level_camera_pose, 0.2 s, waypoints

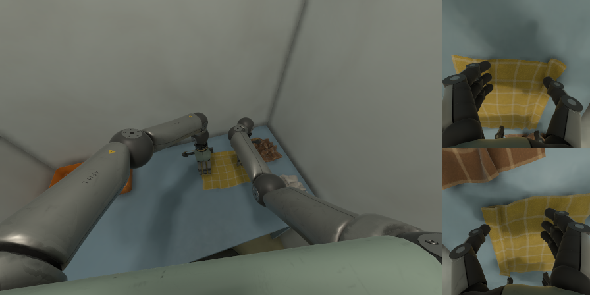R 105 746 527, -2 100 0, 17 1 -99, 92, tips 0 -57 145, 23 56 147, 0 53 147, -23 53 147. L -92 745 470, 0 100 1, -16 -1 99, 92, tips 0 58 146, 23 -52 147, 0 -52 147, -23 -51 147. Base. Head -7 52. Camera 1590, 0 79 62, 100 0 0
R526687382498600500517501401092t500500500i500500500m500500500r500500500 L477686367500600501484499599092t500500500i500500500m500500500r500500500 B500500500 E500500

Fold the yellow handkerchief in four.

R526687382498600500517501401076t500506500i500488500m500488500r500488500 L477686367500600501484499599076t500492500i500511500m500511500r500510500 E501500
